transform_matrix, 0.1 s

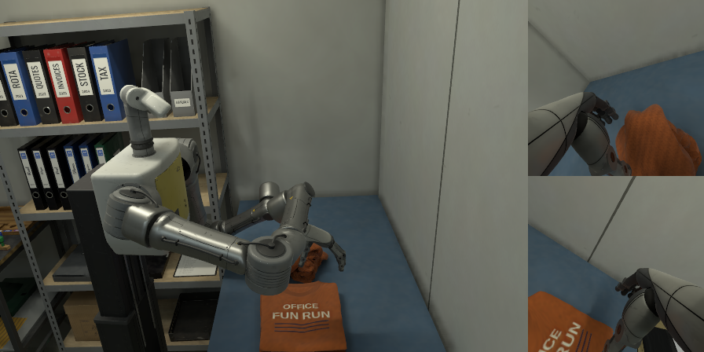R 562 18 279, 0 0 -100, 100 0 0, 104, tips 9 -10 133, 25 112 135, 7 113 135, -11 113 131. L 450 390 166, 0 0 -100, -68 -74 0, 79, tips 11 -4 134, 25 -99 136, 6 -100 135, -11 -100 131. Base. Camera 606 -1126 1077, -16 90 -40, 99 14 -7
right matrix: 0.000 1.000 -0.002 0.562 1.000 0.000 -0.002 0.018 -0.002 -0.002 -1.000 0.279; gripper: 0.104; thumb: 0.009 -0.010 0.133; index: 0.025 0.112 0.135; middle: 0.007 0.113 0.135; ring: -0.011 0.113 0.131
left matrix: 0.737 -0.676 0.002 0.450 -0.676 -0.737 -0.001 0.390 0.002 -0.001 -1.000 0.166; gripper: 0.079; thumb: 0.011 -0.004 0.134; index: 0.025 -0.099 0.136; middle: 0.006 -0.100 0.135; ring: -0.011 -0.100 0.131
base: 0.000 0.000 0.000

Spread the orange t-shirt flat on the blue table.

right matrix: 0.000 1.000 -0.001 0.562 1.000 0.000 -0.001 0.018 -0.001 -0.001 -1.000 0.279
left matrix: 0.814 -0.581 0.001 0.452 -0.581 -0.814 -0.001 0.384 0.001 0.000 -1.000 0.155; gripper: 0.080; thumb: 0.010 -0.003 0.134; middle: 0.006 -0.099 0.135
